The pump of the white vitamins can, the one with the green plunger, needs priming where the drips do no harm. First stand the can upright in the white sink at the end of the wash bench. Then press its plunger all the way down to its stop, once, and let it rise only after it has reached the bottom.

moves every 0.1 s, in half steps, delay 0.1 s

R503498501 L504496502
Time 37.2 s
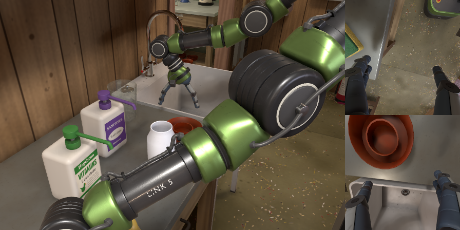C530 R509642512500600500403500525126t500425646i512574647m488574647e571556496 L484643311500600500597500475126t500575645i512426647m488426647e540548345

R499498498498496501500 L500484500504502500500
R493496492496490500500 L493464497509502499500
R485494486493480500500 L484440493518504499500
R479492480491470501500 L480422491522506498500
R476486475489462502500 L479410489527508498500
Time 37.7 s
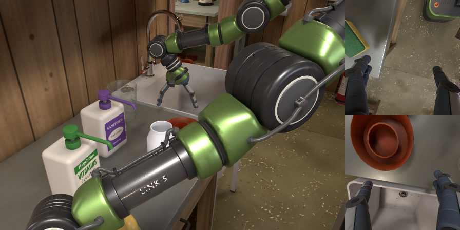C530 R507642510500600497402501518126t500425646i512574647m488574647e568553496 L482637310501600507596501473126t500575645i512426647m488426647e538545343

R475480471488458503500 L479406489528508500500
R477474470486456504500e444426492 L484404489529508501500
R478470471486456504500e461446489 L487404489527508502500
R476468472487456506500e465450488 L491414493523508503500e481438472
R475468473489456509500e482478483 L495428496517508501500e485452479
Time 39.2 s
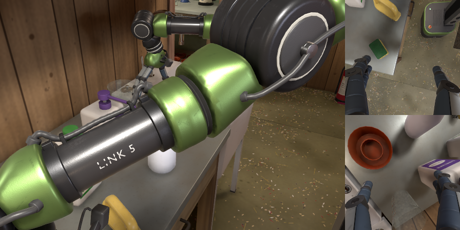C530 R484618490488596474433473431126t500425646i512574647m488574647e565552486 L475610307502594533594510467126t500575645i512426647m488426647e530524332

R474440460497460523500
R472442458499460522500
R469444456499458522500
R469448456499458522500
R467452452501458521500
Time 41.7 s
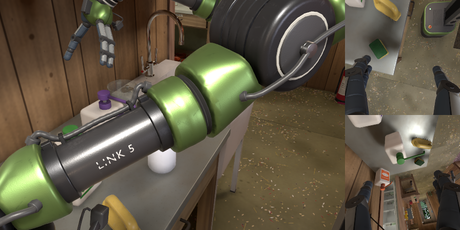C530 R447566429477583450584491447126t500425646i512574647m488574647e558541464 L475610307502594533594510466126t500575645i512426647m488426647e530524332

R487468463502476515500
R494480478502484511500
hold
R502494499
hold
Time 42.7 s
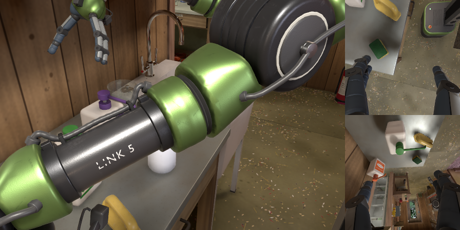C530 R444561422476582448591500459126t500425646i512574647m488574647e556537462 L475610307502594533594510466126t500575645i512426647m488426647e530524332

hold
R507496503
hold
hold
hold
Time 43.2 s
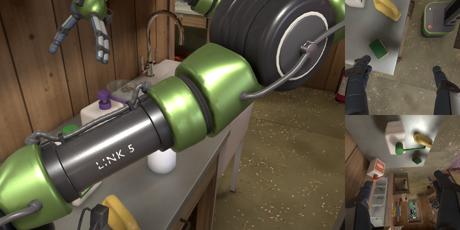C530 R445560423476582448591500459126t500425646i512574647m488574647e556538462 L475610307502594533594510466126t500575645i512426647m488426647e530524332

hold
R504504502e496500500 L509502504e501512502
R504516502e496510500 L509514504e501524502
R504532502e496526500 L509528504e501538502
R504546502e497538499 L508542505e498544501
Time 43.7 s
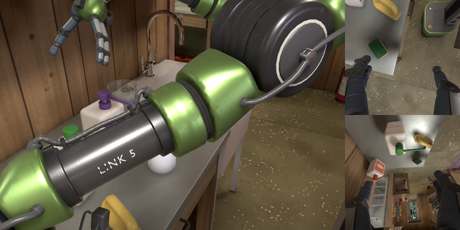C530 R445562423476582448591500459126t500425646i512574647m488574647e556539462 L475612307502594533594510466126t500575645i512426647m488426647e530526332

R504558502e497548499 L508554505e498550501
R504566502e497552499 L508562505e498552501
R504564502e497552499 L508560505e498554501
R505560501e497552499 L507558503e500556500
R505554501e497550499 L507552503e501556502
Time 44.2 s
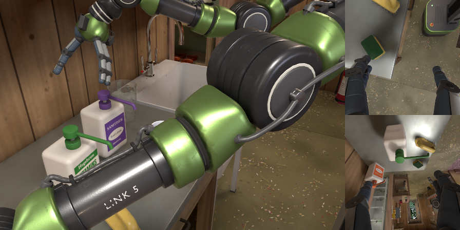C530 R445576423477582448591500459126t500425646i512574647m488574647e556550462 L475625307502594533594510467126t500575645i512426647m488426647e530537332

R505554501e497550499 L508552505e501558502
R504552502e495548499 L508550505e501558502
R504554502e495548499 L508552505e501558502
R504554502e496548500 L507552503e500556500
R504554502e497548499 L507552503e500556500
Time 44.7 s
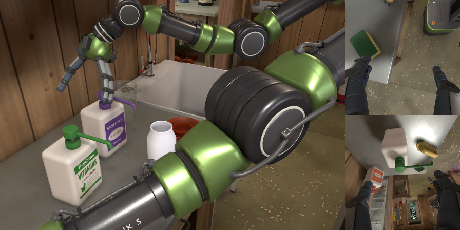C530 R445588423477582448591500459126t500425646i512574647m488574647e557563462 L475638307502594533594510467126t500575645i512426647m488426647e530549332

R504556502e497548499 L507552503e500556500
R503550501e495548499 L507548503e501556502
R503542501e495544499 L507540503e501560502
R503526501e495530499 L507524503e501544502
L508510505e501524502
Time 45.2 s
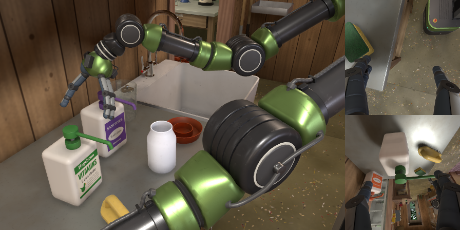C530 R445600423476582448591500459126t500425646i512574647m488574647e556575462 L475649307502594533594510466126t500575645i512426647m488426647e530562332

Le501506502
hold
hold
hold
R504500502
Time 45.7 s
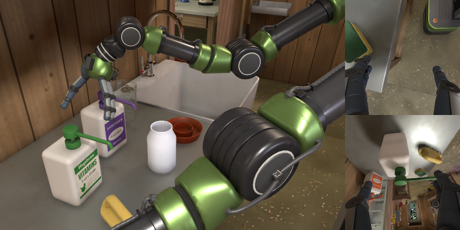C530 R445600423476582448591500459126t500425646i512574647m488574647e556578462 L475650307502594533594510466126t500575645i512426647m488426647e530565332

R503504501t500501500i500499500m500499500
R495514496499504505500t500505502i500496501m500496501
R487530489498510513500t500504500i500496500m500496500
R477550481499514517500t500505502i500496501m500496501
R473568474500514519500t500498499i500501499m500501499
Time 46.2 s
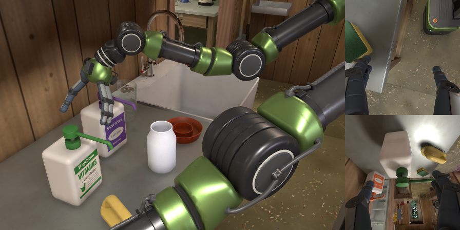C530 R443604421471581448590504456123t500429647i512570647m488570647e557579462 L475650307502594533594510466126t500575645i512426647m488426647e530564332

R470578469499510514500t500502499i500497499m500497499
R470578466
R474568469t500503499i500496500m500496500
R481556476t500504500i500495500m500495500
R490542483t500504500i500495500m500495500
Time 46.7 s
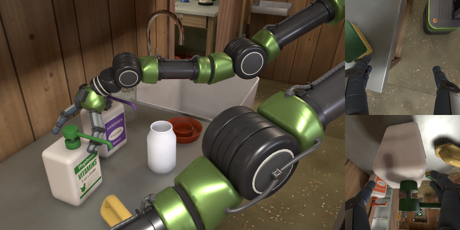C530 R435620414463578450587510452117t500432646i512566647m488566647e556576458 L475650307502594533594510467126t500575645i512426647m488426647e530564332

R496528489t500505500
Rt500502500
R506502499t500507501i500495501m500494501
Rt500500499i500499500m500499500
Rt500505501i500496501m500496501
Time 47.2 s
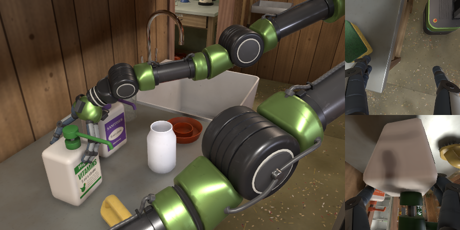C530 R433625412463578450587510452104t500439646i512560647m488559647e552566455 L475650307502594533594510466126t500575645i512426647m488426647e530564332

Rt500515501i500489501m500489501
Rt500526501i500481501m500481501
Rt500525501i500481501m500481501
R508492502t500525500i500478500m500478500
R510480501
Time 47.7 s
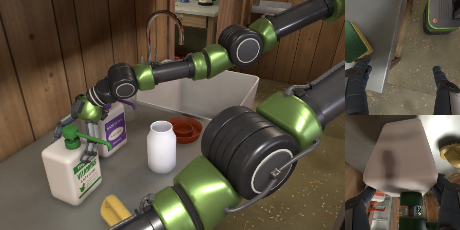C530 R433625412463578449587510452097t500444646i512557647m488557647e552565455 L475650307502594533594509466126t500575645i512426647m488426647e530564332

R510464501
R510444501m500477500
R505424501
R504416502t500523500i500479500m500479500
R509420507
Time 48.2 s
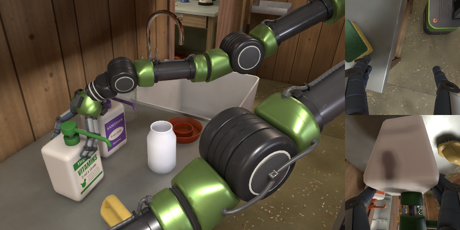C530 R433619412463578450587510451096t500445646i512558647m488558647e554570456 L475650307503594533594509467126t500575645i512426647m488426647e530564332

hold
hold
hold
hold
hold
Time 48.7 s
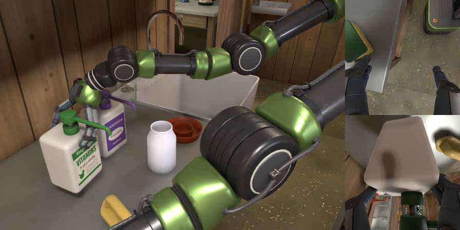C530 R434613412463578450587510451096t500446646i512558647m488558647e554571456 L475650307502594533594509466126t500575645i512426647m488426647e530564332

R511464507498502501500
R514444512498504501500
R520414521498506501500
R524394528498508501500
R530374534498512501500
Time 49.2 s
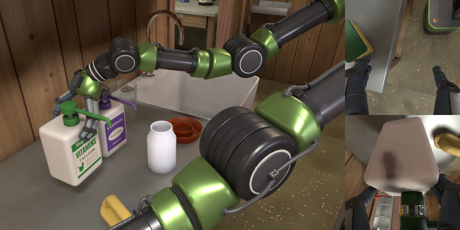C530 R435605414462578450586510449096t500446646i512558647m488558647e555574456 L475650307502594533594509467126t500575645i512426647m488426647e530564332

R534364538498514501500
R540356543498518501500
R544358550497522499500
R551366561497528499500
R557376571498530501500
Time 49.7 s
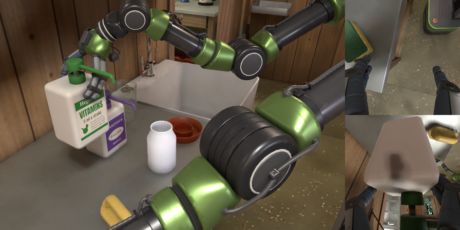C530 R441579422455577455578509438096t500446646i512558647m488558647e556576458 L475650307502594533594509466126t500575645i512426647m488426647e530564332

R562390584498534501500
R568404594498538501500
R573424606498542501500
R576442611500544500500
R579462616500546500500
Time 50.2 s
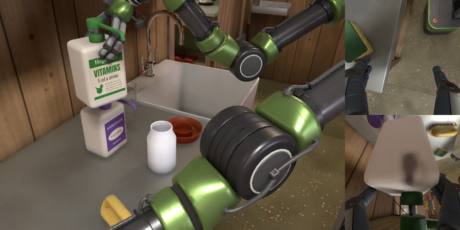C530 R454560441444576467558509419096t500446646i512559647m488558647e557578460 L475650307502594533594509466126t500575645i512426647m488426647e530564332

R578478619500546500500
R578492621500544500500
R575504621500544500500
R572514620500542500500
R572520620502542499500
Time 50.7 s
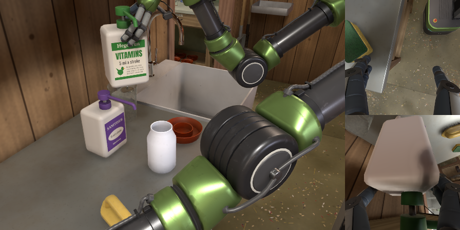C530 R469560467436576487529508405096t500446646i512558647m488558647e561586466 L475650307502594533594509467126t500575645i512426647m488426647e530564332

R571528618502542499500
R570532616502542499500
R569540615500540500500
R568542613500538500500
R568548613500538500500
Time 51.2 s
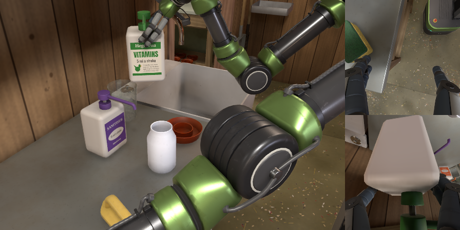C530 R482568492436576506500508400096t500446646i512559647m488558647e569596474 L475650307502594533594509466126t500575645i512426647m488426647e530564332

R566550610502538499500
R567552607502538499500
R565554603500536500500
R564558602500536500500
R564560602500534500500
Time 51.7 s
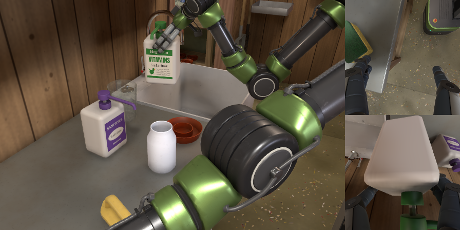C530 R495582516440576524473508404096t500446646i512559647m488558647e580605482 L475650307502594533594509466126t500575645i512426647m488426647e530564332

R563564600500534500500
R563564597501534502500
R561568594500534500500
R562570591500532500500
R561572589500532500500
